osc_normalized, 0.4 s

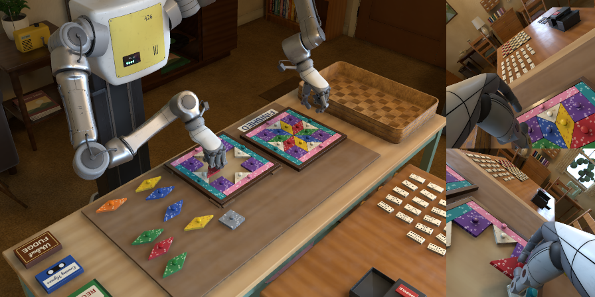R 525 -30 58, 2 0 -100, 100 3 2, 2, tips 18 38 122, 19 63 124, 7 48 74, -11 45 66. L 616 370 141, 0 -1 -100, -100 -9 0, 11, tips 17 -32 122, 18 -70 124, 7 -47 80, -11 -44 71. Base. Camera 1460 -905 1092, -57 56 -60, 70 71 0

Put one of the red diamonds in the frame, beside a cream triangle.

[0.004, 0.030, -0.039, 0.001, -0.001, 0.009, 1.00, 0.000, 0.000, 0.000, 0.000, 0.000, 0.000, 0.000, 0.000, 0.000, 0.000, 0.000, 0.000, 0.000, -0.002, 0.001, 0.000, 0.000, 0.000, 0.79, 0.000, 0.000, 0.000, 0.000, 0.000, 0.000, 0.000, 0.000, 0.000, 0.000, 0.000, 0.000, 0.000, 0.000, 0.000]
